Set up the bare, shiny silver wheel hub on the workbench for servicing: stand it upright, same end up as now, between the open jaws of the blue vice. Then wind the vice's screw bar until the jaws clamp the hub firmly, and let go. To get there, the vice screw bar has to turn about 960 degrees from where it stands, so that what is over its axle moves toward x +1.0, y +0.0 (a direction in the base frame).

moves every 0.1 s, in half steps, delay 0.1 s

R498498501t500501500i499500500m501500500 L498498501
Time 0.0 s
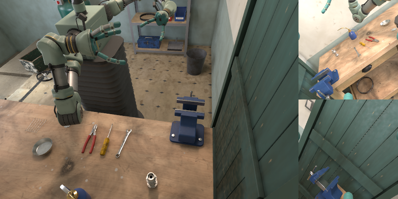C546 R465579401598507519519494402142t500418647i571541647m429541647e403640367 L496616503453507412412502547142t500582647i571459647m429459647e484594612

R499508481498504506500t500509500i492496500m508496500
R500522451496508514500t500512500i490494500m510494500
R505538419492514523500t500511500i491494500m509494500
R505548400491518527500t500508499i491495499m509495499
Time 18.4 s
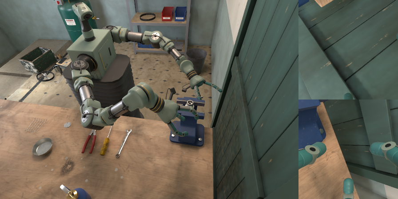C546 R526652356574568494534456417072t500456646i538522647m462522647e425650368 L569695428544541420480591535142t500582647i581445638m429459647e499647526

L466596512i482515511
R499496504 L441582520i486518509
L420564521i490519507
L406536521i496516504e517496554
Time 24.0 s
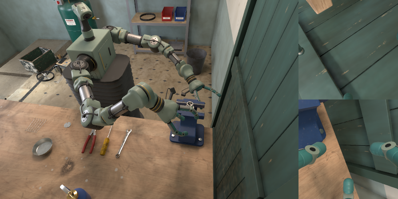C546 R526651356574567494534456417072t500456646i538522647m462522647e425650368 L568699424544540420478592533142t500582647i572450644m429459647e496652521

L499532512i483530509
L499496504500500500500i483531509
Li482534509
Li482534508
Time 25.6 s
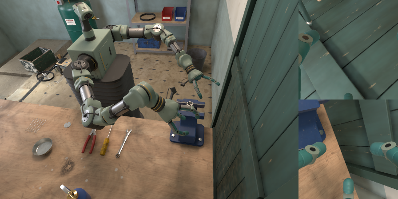C546 R527651356573568494534456417072t500456646i538522647m462522647e425650368 L569688442546541421482591537137t500582647i559474652m429459647e502638542

L512472573i512485495
L507480551
L503490530
hold
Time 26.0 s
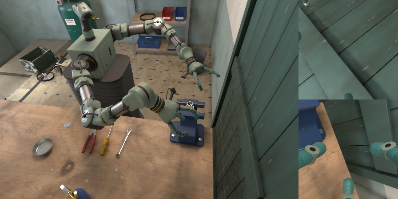C546 R527652356574567494534456417072t500456646i538522647m462522647e425650368 L571685452545541421482591537142t500582647i570460647m429459647e503635550

R498496501
L498496501
hold
hold
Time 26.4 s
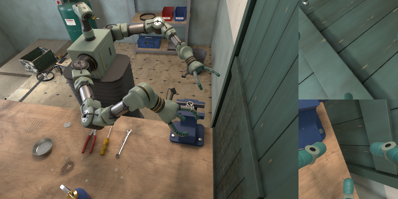C546 R527652356573568494534456417072t500456646i538522647m462522647e425650368 L571685452545541421482591537142t500582647i571460647m429459647e503634551

hold
hold
hold
hold
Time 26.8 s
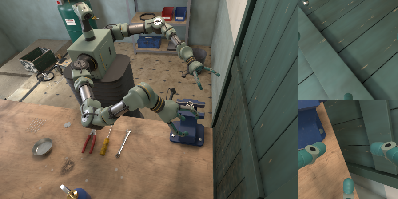C546 R527652356574568494534456417072t500456646i538522647m462522647e425650368 L571685452545541421482591537142t500582647i571460647m429459647e503634551

hold
hold
hold
hold
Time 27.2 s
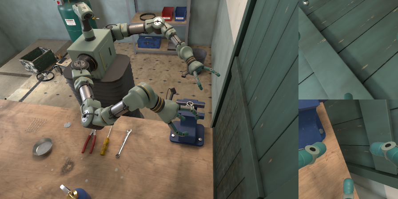C546 R527652356574568494534456417072t500456646i538522647m462522647e425650368 L571685452545541421482591537142t500582647i571460647m429459647e503634551

done
